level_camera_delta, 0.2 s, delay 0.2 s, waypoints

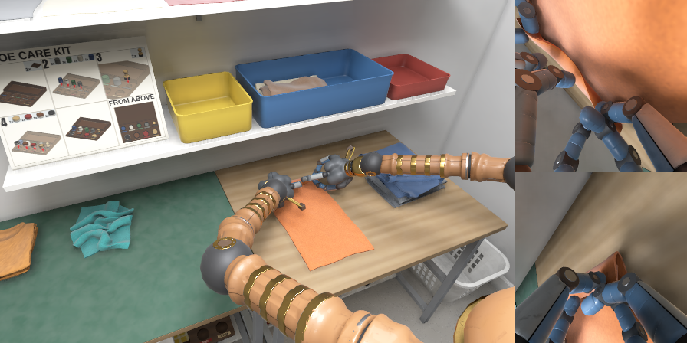R 243 880 1040, -55 65 53, 23 72 -65, 1, tips 0 -4 175, -20 0 142, -1 16 178, -62 0 179. L 83 890 974, 10 65 76, 23 73 -65, 2, tips 0 2 173, 62 0 179, 0 -19 179, 21 0 142. Base. Camera 920, 0 64 77, 100 -1 0

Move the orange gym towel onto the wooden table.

R502502498499500500499t500507495i500500500m501489494r500500500 L500502498499500500498t500494495i500500500m500513493r500500500 B500500500
